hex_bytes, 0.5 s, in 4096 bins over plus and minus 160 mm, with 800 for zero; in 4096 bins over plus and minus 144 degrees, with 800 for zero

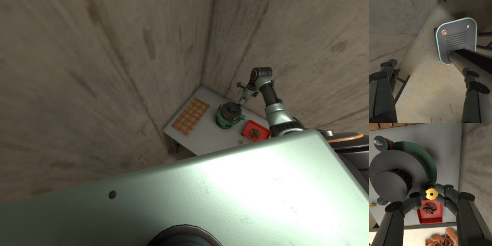R 372 671 471, 0 100 -1, 63 1 78, 14, tips 0 -16 145, 12 15 146, -12 16 146. L -273 813 -107, 0 100 0, 100 0 -4, 126, tips 0 75 146, 12 -74 147, -12 -74 147. Base. Camera 867, 0 90 44, 100 0 0

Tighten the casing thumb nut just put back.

81C80F803803802B5AFFB800800800800800800800800800800800800800800800000800800800800800800800800800800800800
